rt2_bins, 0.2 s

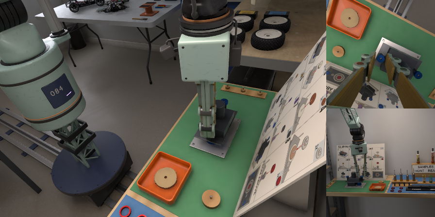R 854 -29 97, 0 0 -100, -30 95 0, 29. Camera 998 -371 475, -48 60 -65, 84 51 -15

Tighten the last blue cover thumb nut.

0 128 128 128 128 128 188 213
